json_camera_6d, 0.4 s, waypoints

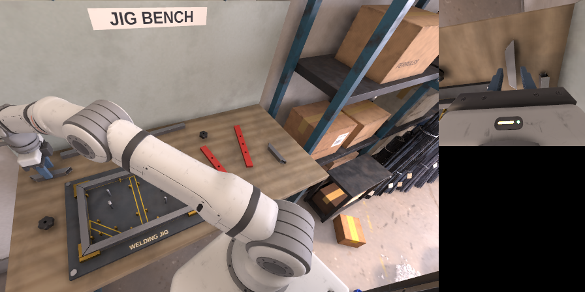R -589 83 716, -11 68 73, -41 -70 59, 38. Base. Camera 671, 12 -68 -73
{"arm": {"position": [-0.589, 0.083, 0.716], "rotation": [-0.905, 0.235, -0.355, -0.411, -0.699, 0.585], "gripper": 0.038}, "base": [0.000, 0.000, 0.000]}

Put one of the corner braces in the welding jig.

{"arm": {"position": [-0.590, 0.088, 0.722], "rotation": [-0.909, 0.228, -0.350, -0.402, -0.702, 0.588], "gripper": 0.038}, "base": [0.000, 0.000, -0.001]}
